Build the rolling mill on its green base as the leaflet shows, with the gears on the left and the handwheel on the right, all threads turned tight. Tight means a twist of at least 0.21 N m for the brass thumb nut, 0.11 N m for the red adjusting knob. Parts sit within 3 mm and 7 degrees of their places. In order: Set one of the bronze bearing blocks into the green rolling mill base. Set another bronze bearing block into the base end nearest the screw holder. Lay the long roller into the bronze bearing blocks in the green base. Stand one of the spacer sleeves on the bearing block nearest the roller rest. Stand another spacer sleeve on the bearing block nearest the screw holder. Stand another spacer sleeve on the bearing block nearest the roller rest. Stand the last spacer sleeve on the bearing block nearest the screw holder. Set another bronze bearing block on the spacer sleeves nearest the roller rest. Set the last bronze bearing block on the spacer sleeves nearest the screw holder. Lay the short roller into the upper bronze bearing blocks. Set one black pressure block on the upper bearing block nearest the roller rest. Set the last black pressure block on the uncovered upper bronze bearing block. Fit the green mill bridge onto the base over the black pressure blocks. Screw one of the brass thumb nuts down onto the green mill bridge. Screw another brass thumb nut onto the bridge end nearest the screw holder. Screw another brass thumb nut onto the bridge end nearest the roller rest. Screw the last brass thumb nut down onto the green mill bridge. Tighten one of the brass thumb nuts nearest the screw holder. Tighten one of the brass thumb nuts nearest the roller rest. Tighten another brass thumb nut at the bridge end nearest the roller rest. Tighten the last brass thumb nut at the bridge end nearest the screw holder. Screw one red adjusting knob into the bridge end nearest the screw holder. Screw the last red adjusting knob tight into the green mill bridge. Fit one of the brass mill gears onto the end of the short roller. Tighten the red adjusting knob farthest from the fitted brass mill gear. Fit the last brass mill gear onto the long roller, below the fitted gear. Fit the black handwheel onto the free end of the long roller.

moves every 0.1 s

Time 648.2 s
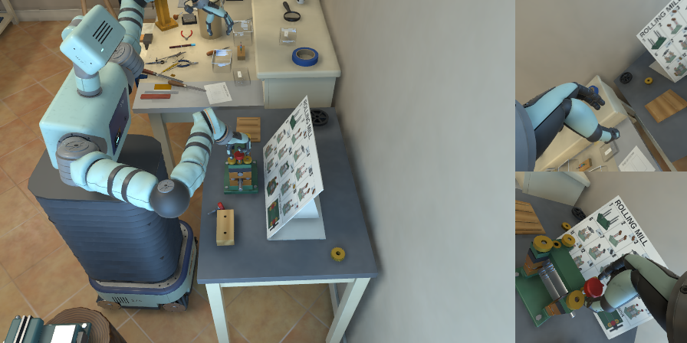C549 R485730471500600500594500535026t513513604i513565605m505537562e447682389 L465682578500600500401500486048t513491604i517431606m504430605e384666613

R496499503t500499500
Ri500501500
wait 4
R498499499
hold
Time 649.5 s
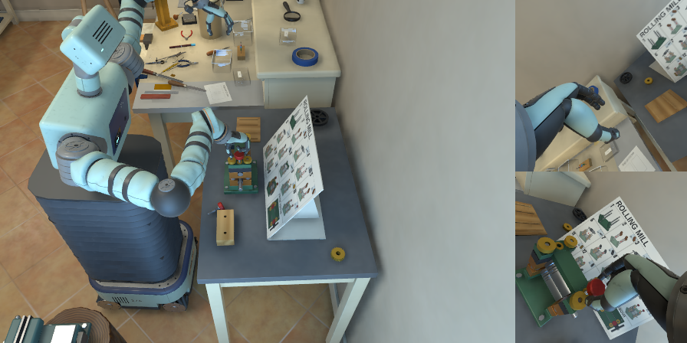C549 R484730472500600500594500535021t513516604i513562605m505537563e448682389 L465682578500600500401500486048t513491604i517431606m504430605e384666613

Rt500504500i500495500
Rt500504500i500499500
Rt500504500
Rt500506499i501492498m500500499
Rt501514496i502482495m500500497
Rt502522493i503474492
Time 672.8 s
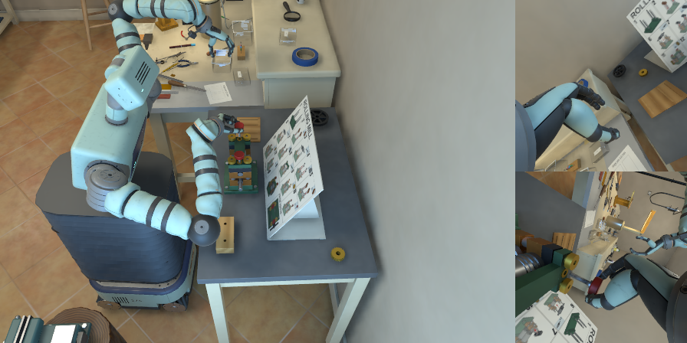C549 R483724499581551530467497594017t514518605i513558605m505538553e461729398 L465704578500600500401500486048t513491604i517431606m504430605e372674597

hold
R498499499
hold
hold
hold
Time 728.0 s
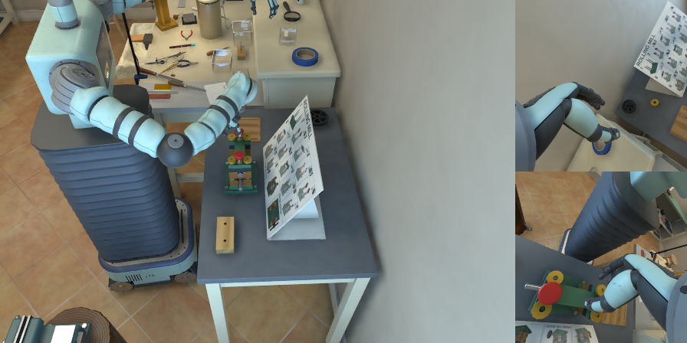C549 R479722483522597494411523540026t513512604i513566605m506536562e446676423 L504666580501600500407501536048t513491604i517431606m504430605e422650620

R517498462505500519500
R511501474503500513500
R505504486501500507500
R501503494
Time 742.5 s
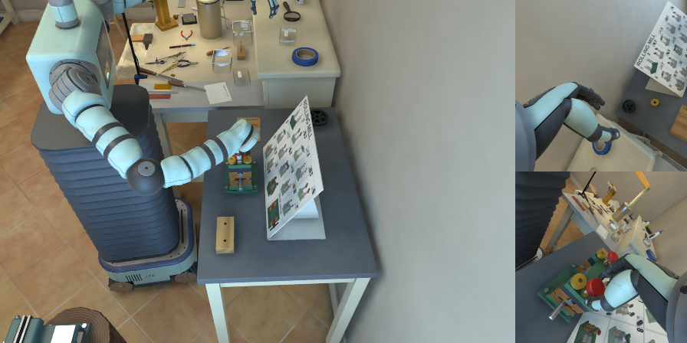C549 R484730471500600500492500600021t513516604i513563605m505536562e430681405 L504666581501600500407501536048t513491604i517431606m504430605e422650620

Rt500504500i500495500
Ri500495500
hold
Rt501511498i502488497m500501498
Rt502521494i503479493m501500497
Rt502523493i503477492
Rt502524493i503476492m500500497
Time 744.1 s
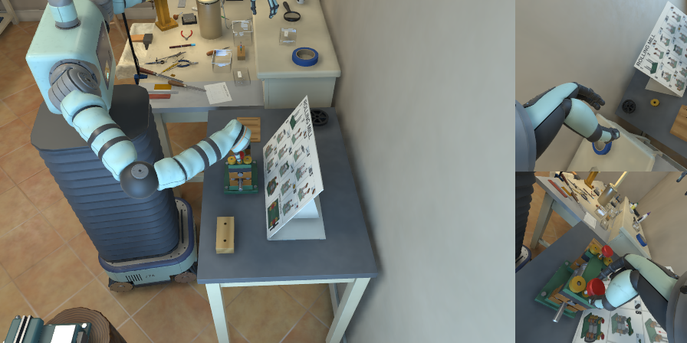C549 R484730471500600500514500599016t509519604i515559605m505536554e427680401 L504666581501600500407501536048t513491604i517431606m504430605e422650620

R500498500500518500500
R501498499500519500500
R502499499500519500500t508523492m500501500
R502499499500519499500
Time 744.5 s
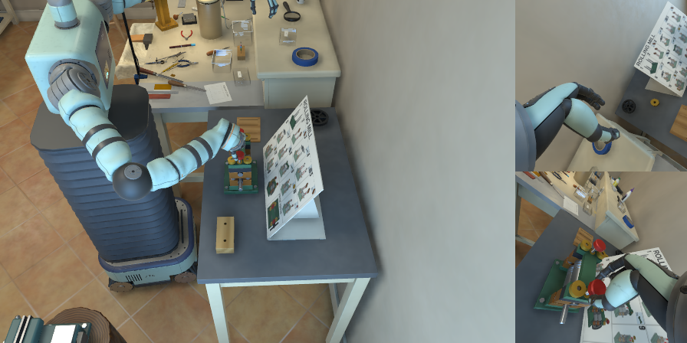C549 R483730471499600500543500590015t509520604i516558605m505538553e424678398 L504666581501600500407501536048t513491604i517431606m504430605e422650620

R502498499500518499500t511524492
R503498498499511500500
R504499496499504500500t503521493
Rt496514495
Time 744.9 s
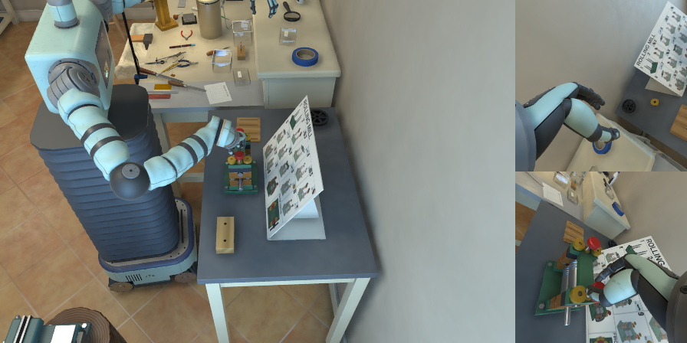C549 R483730473499600500557500582002t523531601i516553605m505538553e424677398 L504666581501600500407501536048t513491604i517431606m504430605e422650620

hold
R500499497500500500500
hold
Rt494512496i502482492
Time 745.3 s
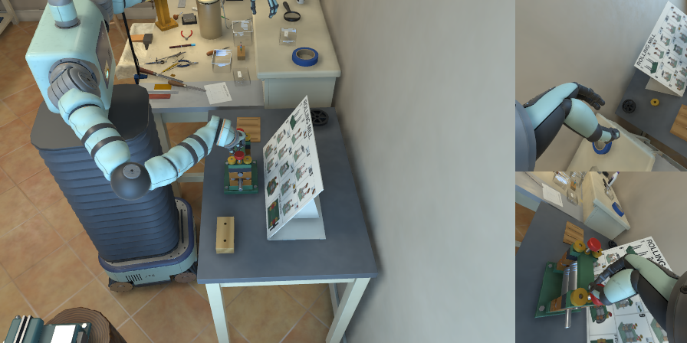C549 R482731473499600501557500582000t522534600i515549603m505538553e424678398 L504666581501600500407501536048t513491604i517431606m504430605e422650620

Rt494512496
hold
Rt495503499
Rt495504499i503482493
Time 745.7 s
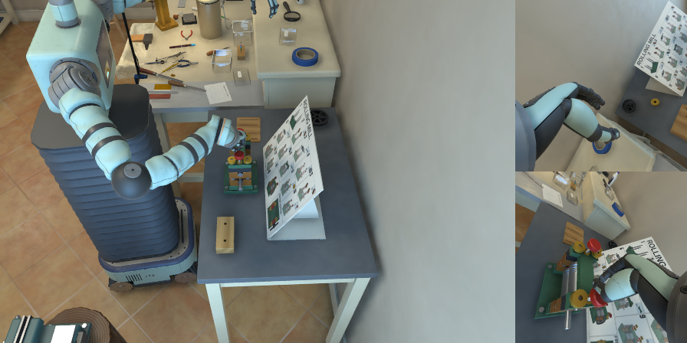C549 R483731474499600501557500582000t520543598i514548603m505538553e424678398 L504666582501600499407501536048t513491604i517431606m504430605e422650620

hold
Rt494498501i501488495m500499501
R501500493t492483505i499503500m500499505
Rt492471506i498516501m500499505
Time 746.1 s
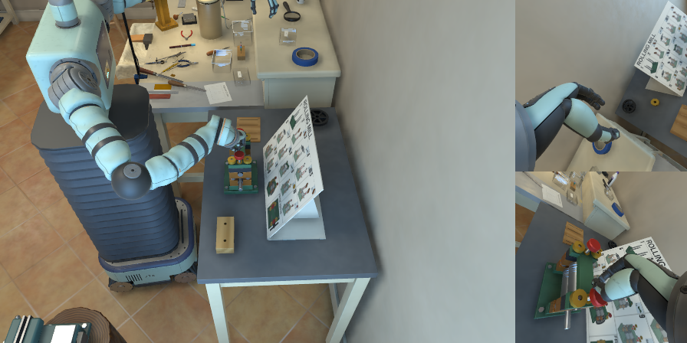C549 R483730474499600501557500582000t521542598i514548604m505537554e424678398 L504666581501600500407501536048t513491604i517431606m504430605e422650620

Rt492468506i499519501
Rt489466505i499517501m500498504
Rt488471501i500507500m500500505
Rt495490500
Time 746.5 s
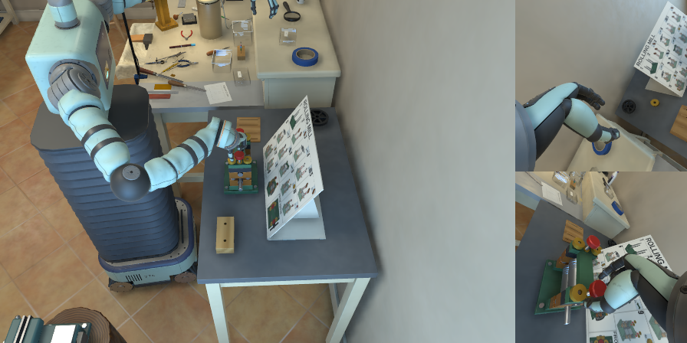C549 R483731472499600500557500582031t512508604i513568605m505536560e424677397 L504666580501600500407501537048t513491604i517431606m504430605e422650620

Rt500503500i500499500
Rt502508501
hold
hold
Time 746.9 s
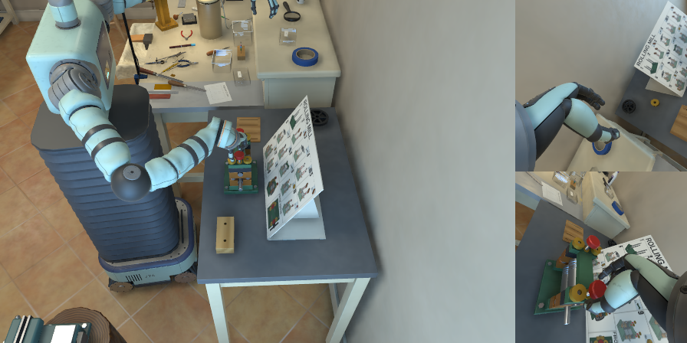C549 R483731472499600500557500582029t512511605i513567605m505537562e424677397 L504666581501600500407501536048t513491604i517431606m504430605e422650620

hold
hold
hold
R498478499500499499500
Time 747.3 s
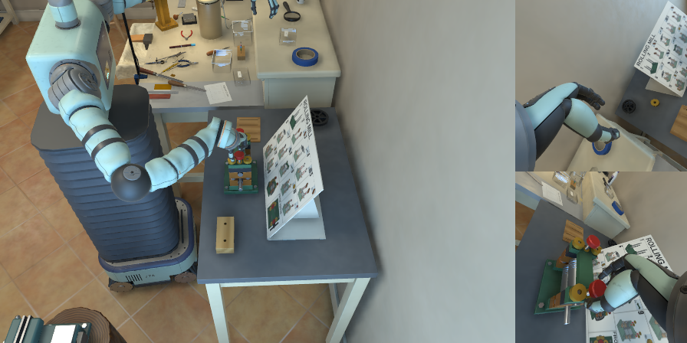C549 R483731472499600500557500582028t512512605i513567605m505537562e424677398 L504666580501600500407501536048t513491604i517431606m504430605e422650620

R496458497500497499500
R485451498500491500500
R474450499500486500500
R474456500500487500500
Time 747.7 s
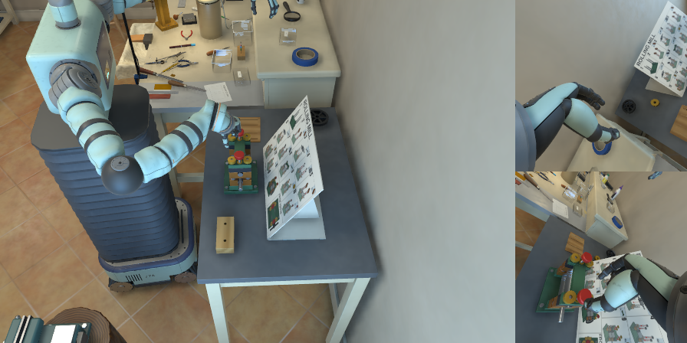C549 R477711471501600500547500588028t512512605i513567605m505537562e421665393 L504666581501600500407501536048t513491604i517431606m504430605e422650620

R479465500500490501500
R485476500500494501500
R491485501500496500500
R495492501
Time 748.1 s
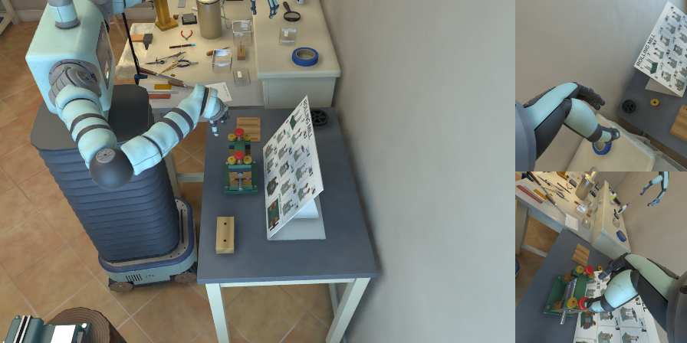C549 R471700471501600500537500593028t512512605i513567605m505537562e419658391 L504666581501600500407501536048t513491604i517431606m504430605e422650620

hold
hold
hold
Lt500502500i500497500m500504499
Lt500508501i498490501m500515491
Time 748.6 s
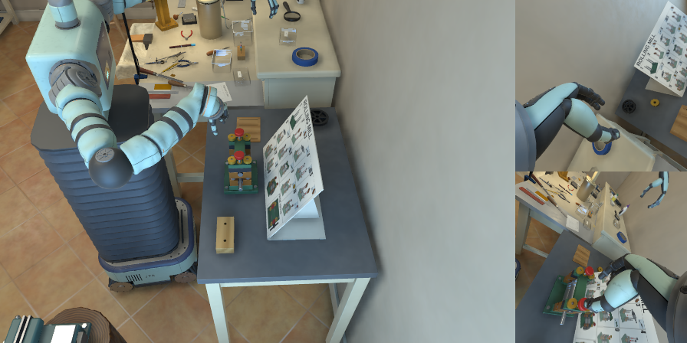C549 R471700471500600500537500593028t512512605i513567605m505537562e419657391 L504666580501600500407501536049t513492604i517430606m504431605e422650620

Lt500514500i497484499m501530473
Lt500516499i496485498m501527466
Lm502515469
hold
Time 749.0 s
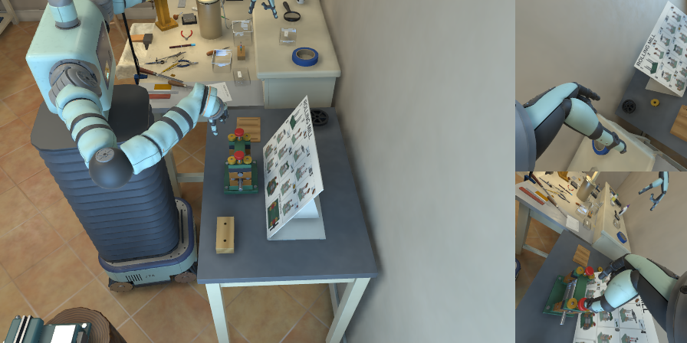C549 R471700471500600500537500593028t512512605i513567605m505537562e419657391 L504666581501600500407501536059t512509604i513412604m505463567e422650620

Lt500502499
Lm500501497
hold
hold
B502494492
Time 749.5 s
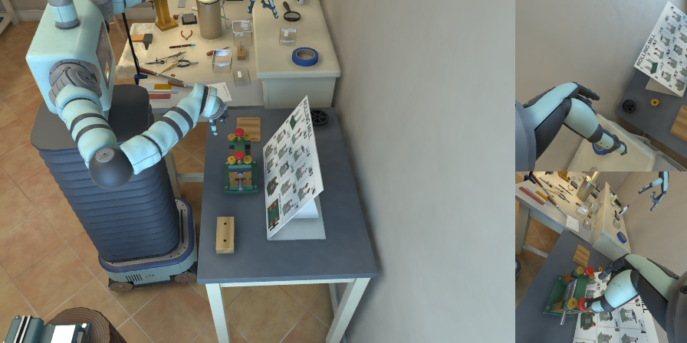C549 R471700471500600500537500593028t512512605i513567605m505537562e419657391 L504666581501600500407501536060t512510603i513411604m505464562e422650620

B505483477
B509471461
B511461448
B513453439
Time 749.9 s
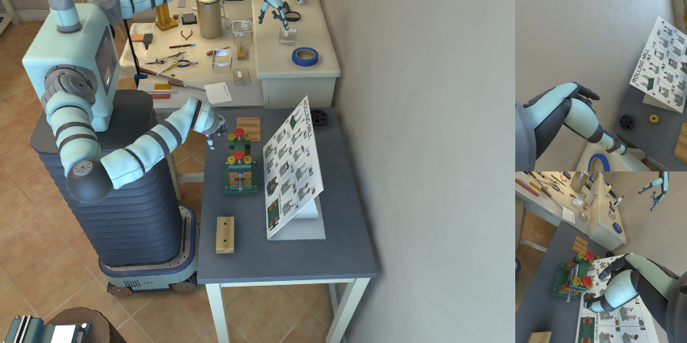C549 R470699455501600499544501590028t512512605i513567605m505537562e410657374 L513666561501600499410501544060t512510603i513411604m505464562e439650601

B514449434
B514449434
B512453437
B511459444
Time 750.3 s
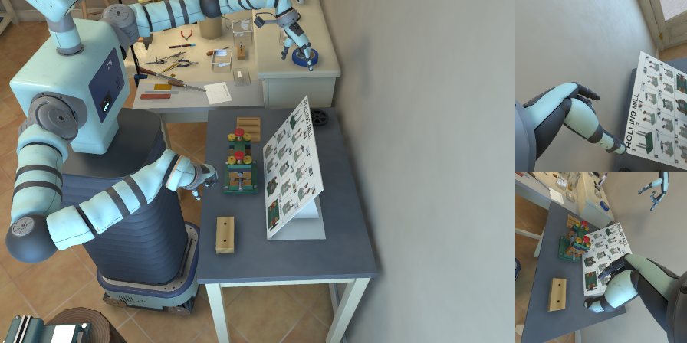C549 R465700410500600500562500579028t512512605i513567605m505537562e389657346 L529666505500600500421500561060t512510603i513411604m505464562e463650563

B509467456
B506478470
B503490486
hold
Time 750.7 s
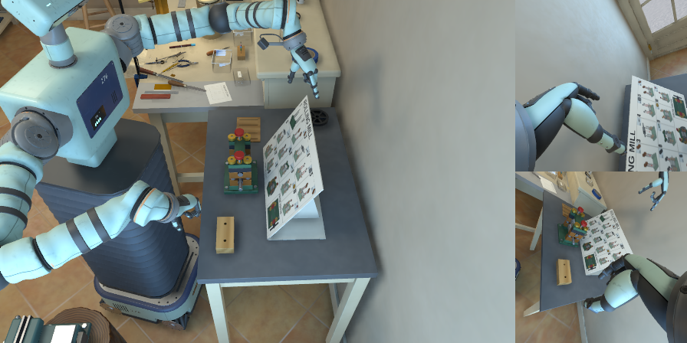C549 R457700386501600500571499571028t512512605i513567605m505537562e378657334 L531665473501600500429500571060t512510603i513411604m505464562e472650544

hold
hold
hold
hold
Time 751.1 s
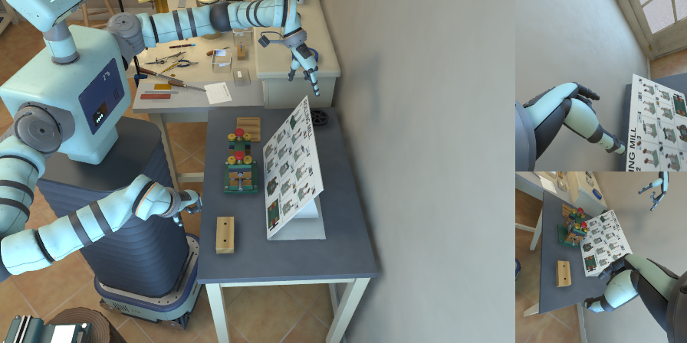C549 R457699388500600499571500571028t512512605i513567605m505537562e378657335 L532666476501600499429501570060t512510603i513411604m505464562e472650544

hold
hold
hold
hold
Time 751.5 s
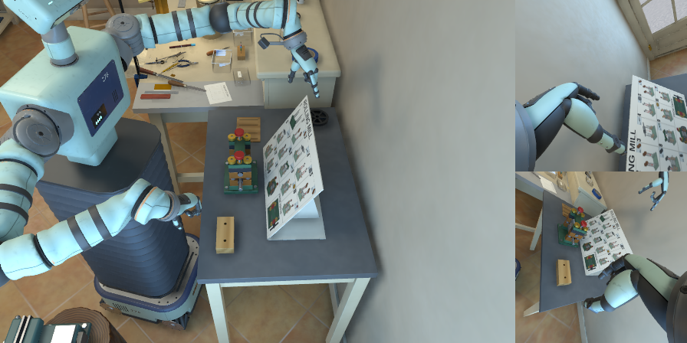C549 R457700387500600500571500571028t512512605i513567605m505537562e378657334 L532666474501600500429501570060t512510603i513411604m505464562e472650543

hold
hold
hold
hold
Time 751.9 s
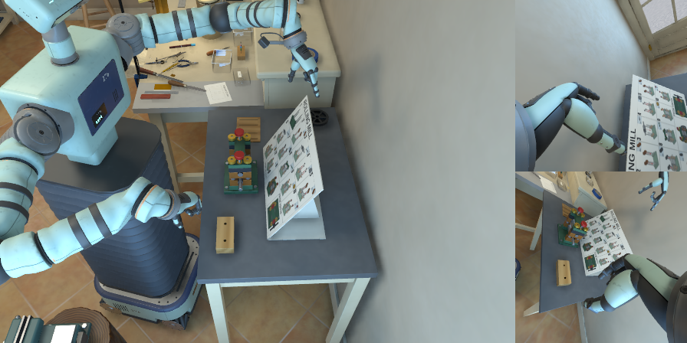C549 R457700387500600500571500571028t512512605i513567605m505537562e378657334 L532666474501600499429501570060t512510603i513411604m505464562e472650544

R499501500 L499501500
R499507501e502509500 L499507501e502509499
R499514502e503516499 L499515501e503517500
R500520501e503521499 L500522501e505523500
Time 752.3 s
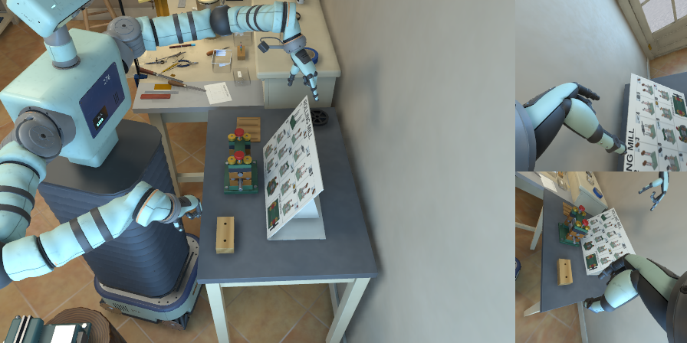C549 R457704387500600500571500571028t512512605i513567605m505537562e378661334 L531670474501600500429501571060t512510603i513411604m505464562e472654544

R501524500e503522499 L501524501e505524501
R500525501500500501500e503522499 L500524501500500501500e504524502
R498519501e503519499 L499519501e504520501
R498514501e502516498 L498515501e504517501
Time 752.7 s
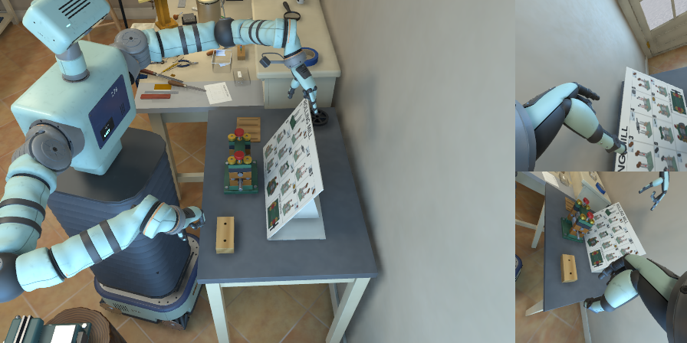C549 R457715387499600500571501571028t512512605i513567605m505537562e379670334 L532681474500600500429500571060t512510603i513411604m505464562e474664545

R498516501e502517498 L498516501e504519502
R499517501e502518498 L499517501e505520502
R500519501e503519498 L499518501e505521502
R500518500e502518498 L499518501e505521502
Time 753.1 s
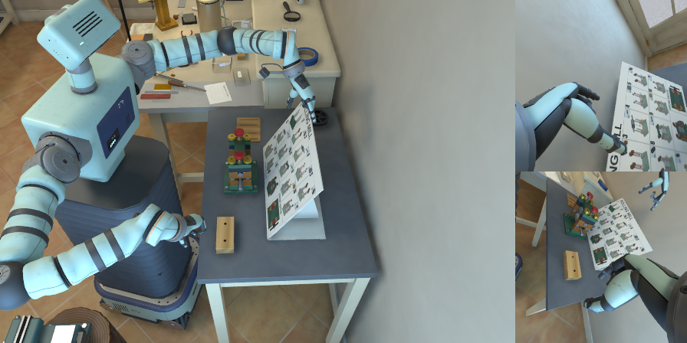C549 R457724387499600500571501571028t512512605i513567605m505537562e380677333 L532690474500600500429500571060t512510603i513411604m505464562e476673546

R499516500e502517498 L499516501e505519502
R498517501e502517498 L498517501e505519502
R498516501e502515498 L498515501e505518502
R498512501e502513498 L498511501e505515502
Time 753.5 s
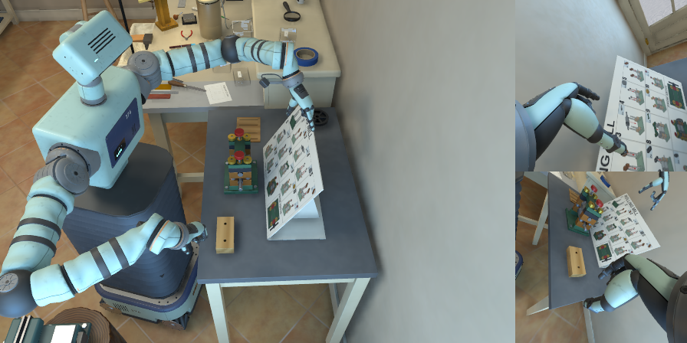C549 R457732387499600500571501571028t512512605i513567605m505537562e380684332 L532698474500600500429500571060t512510603i513411604m505464562e478681548

R498507501500500499500e501510499 L498506501500500499500e505512501
R499501501 L498499501e502504501
hold
hold
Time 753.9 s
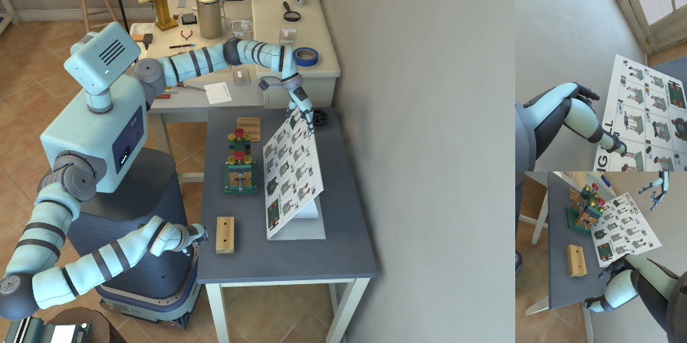C549 R457733387500600499571500571028t512512605i513567605m505537562e379686332 L532699474501600500429501571060t512510603i513411604m505464562e479683549

L498500501
hold
hold
hold
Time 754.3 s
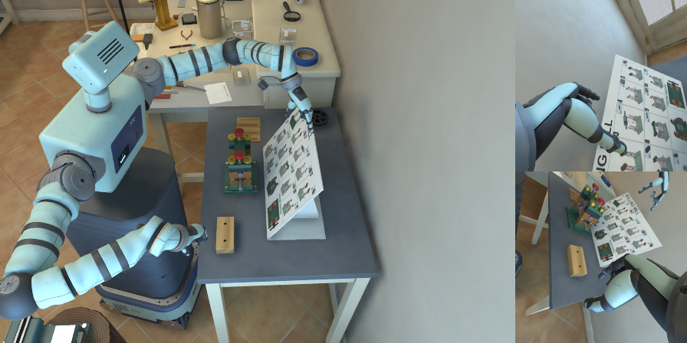C549 R457734387500600500571500571028t512512605i513567605m505537562e380686332 L532699474501600500429501571060t512510603i513411604m505464562e479683549

hold
hold
hold
hold
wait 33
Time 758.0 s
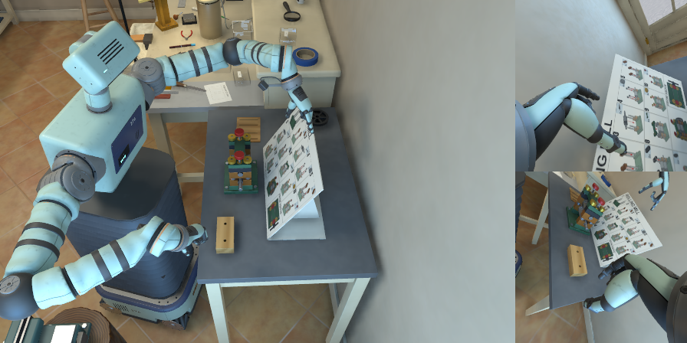C549 R457734387500600500571500571028t512512605i513567605m505537562e380686332 L532700474501600500429501571060t512510603i513411604m505464562e479684549

L490502519498487500500t500497501
L481505537496473499500t500488501i500506501
L477509550494466498500t500485501i500511501
L477513557491462497500t500493501i500513501
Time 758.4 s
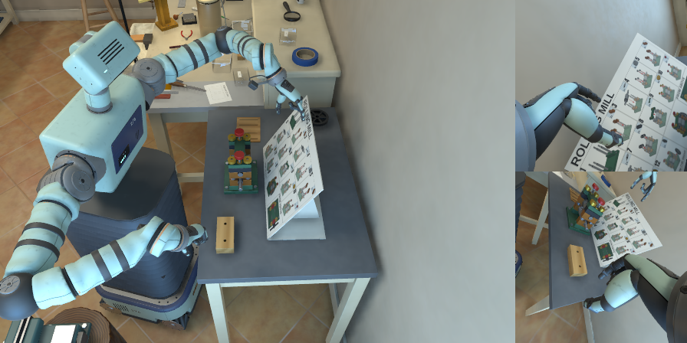C549 R457734387500600500571500571028t512512605i513567605m505537562e379686332 L524703491505600493407507536044t513498604i513420605m505464562e471681564

L479518558489462495500t500495500i500506500
L483523557488463494500i500501500
R499499500 L487528556487465492500t500488500i500508501m500500499
L491532555487467491500t500498500i500502500m500499500
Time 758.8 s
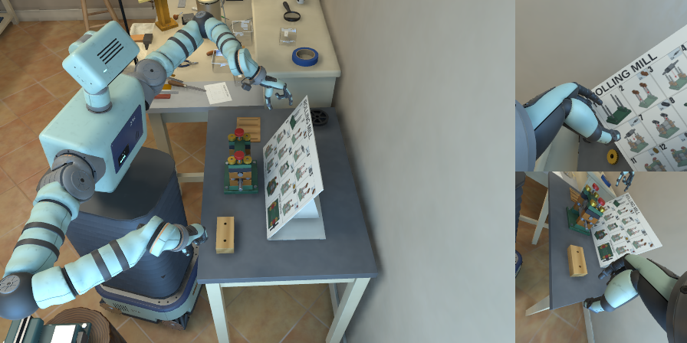C549 R457734387500600500571500571028t512512605i513567605m505537562e380686332 L518715515523595481404519479033t513492605i513428606m505464562e451677583

L495536551487471491500t500493500i500509500
L500540547486476492500t500504500i500498500m500500501
L507545541485482495500i500497500
L513549534485488498500
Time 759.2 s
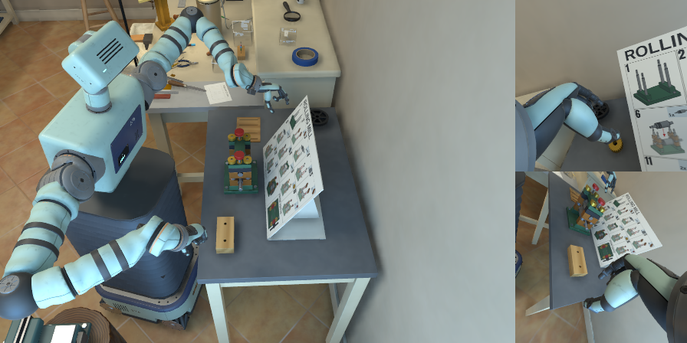C549 R457734387500600500571500571028t512512605i513567605m505537562e380686332 L521734535540587471419519445036t513494605i513427606m505463563e439676589

L516552527484493501500
L517553521485497502500
L515549514488500502500
L511542508491502502500
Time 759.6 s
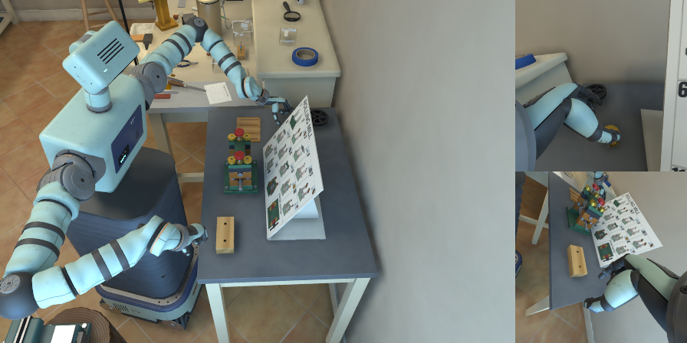C549 R457734387500600500571500571028t512512605i513567605m505537562e380686332 L528757542538580454420504440037t513495605i513426606m505464563e441686590

L507533504494501502500
L504525502497501501500
L502516500e506511497
L500508499e504505498
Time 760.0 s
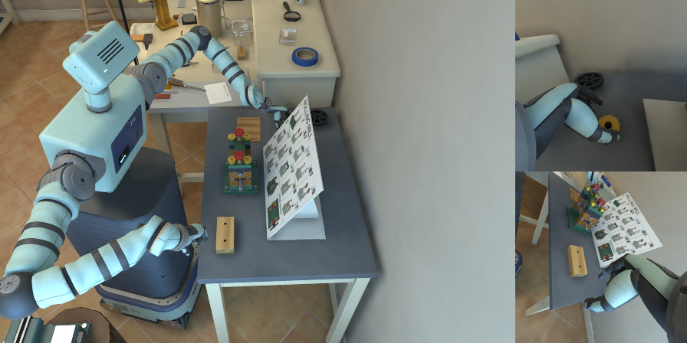C549 R457734387500600500571500571028t512512605i513567605m505537562e380686332 L529767543536579450419500441037t513495605i513426606m505464563e444694589

L500502500
L499501500
hold
hold
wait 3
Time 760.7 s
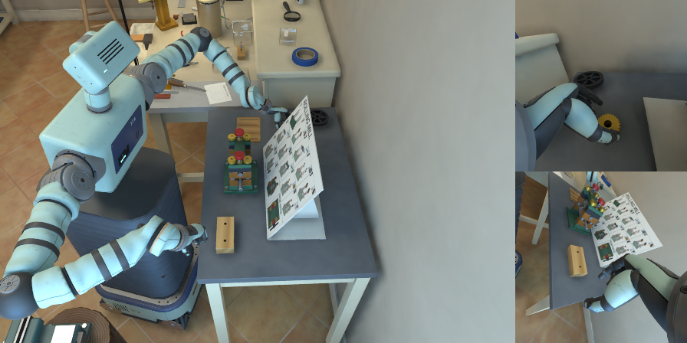C549 R457734387500600500571500571028t512512605i513567605m505537562e380686332 L530768543536579451419500441037t513495605i513426606m505464563e444695589

hold
L500498499
hold
L499498500
hold
L498500500
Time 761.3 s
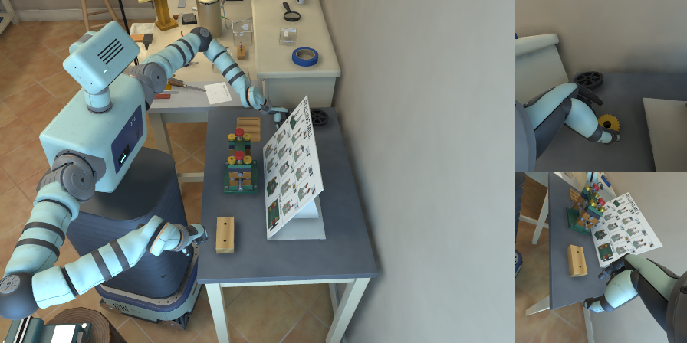C549 R457734387500600500571500571028t512512605i513567605m505537562e380686332 L530768543536579451419500441037t513495605i513426606m505464563e444695589

L497508500499498500500
L497515499
L498514499500499499500e499518499
L499509500e497515500
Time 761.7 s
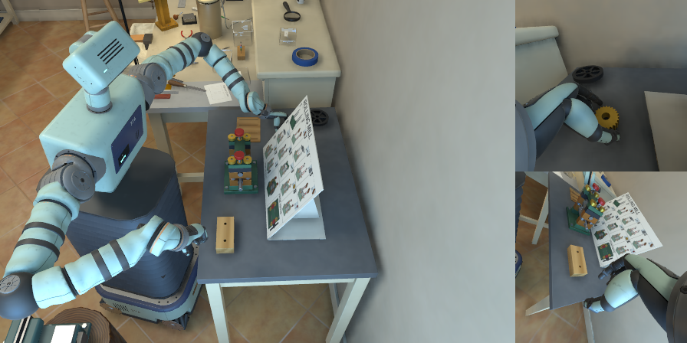C549 R457734387500600500571500571028t512512605i513567605m505537562e380686332 L529774543538578451420500439037t513495605i513426606m505464563e444700588

L498503501500499500500
hold
L499498500
hold
Lt500497500i500501500
Lt500495500i500504500
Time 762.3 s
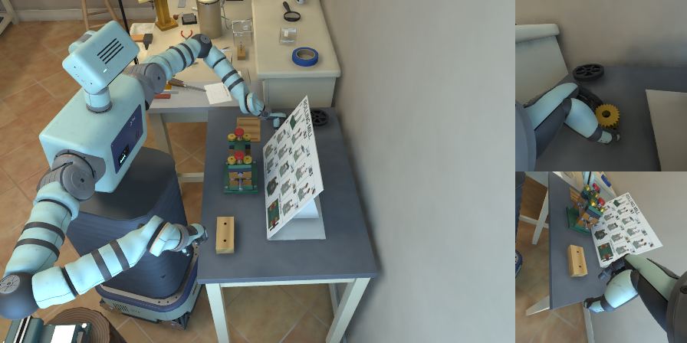C549 R457734387500600500571500571028t512512605i513567605m505537562e380686332 L529775543538578451421500439037t513494605i513426606m505464563e444702588

hold
Lt500496500i500504500
Lt500496500i500504500
Li500504500
Lt500497500i500505500
Lt500496500i500505500
Lt500496500i500506500
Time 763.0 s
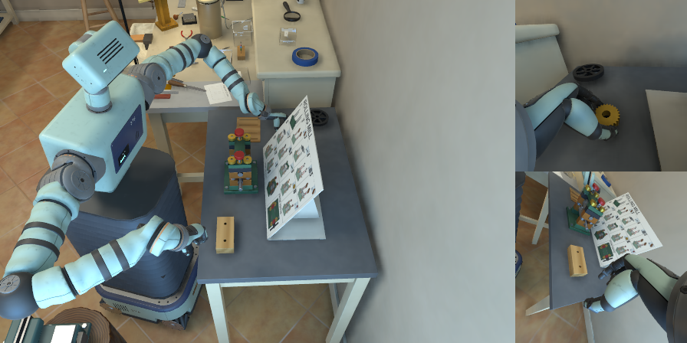C549 R457734387500600500571500571028t512512605i513567605m505537562e380686332 L529775543538578451421500439025t513487605i513435606m505464563e444702588

Lt500500499i500502500
Lt501492499i501509498m500500499
Lt501483497i502517496m500500497
Lt501477495i502521494
Lm500500497
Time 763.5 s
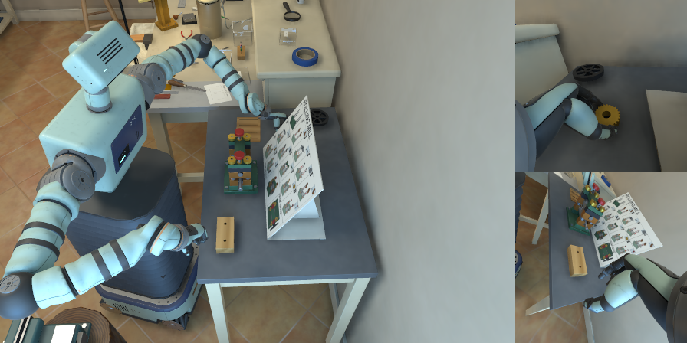C549 R457734387500600500571500571028t512512605i513567605m505537562e380686332 L529775543538578451421500439022t513485604i513438605m505463560e444702588

Lt502477494i502522494m500500497
hold
Lm500500497
L499496500
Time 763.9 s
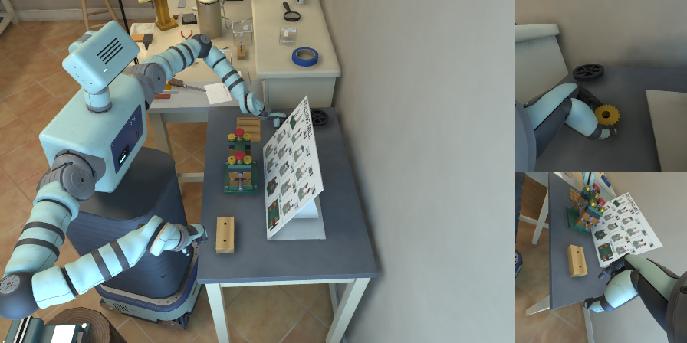C549 R457734387500600500571500571028t512512605i513567605m505537562e380686332 L529775543538578451421500439022t513485604i512438605m505463557e444702588

L499485500500501500500
L499472500501502501500m500500498
L499460501504508503500
L498453503506514505500
